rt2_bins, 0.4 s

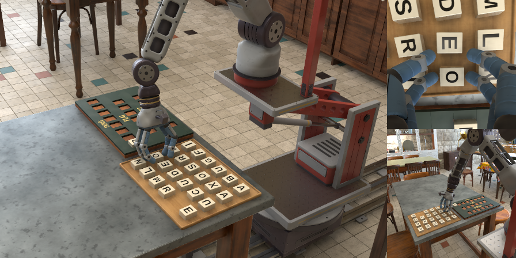R 815 196 33, 2 34 -94, 100 -2 1, 42, tips 18 -29 147, 18 29 146, -18 29 146, -18 -29 146. Base. Camera 1491 1342 936, -49 -70 -52, -83 55 4

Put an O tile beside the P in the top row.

0 128 128 127 128 128 128 194 128 133 127 128 121 127 128 121 127 128 135 127 128 128 128
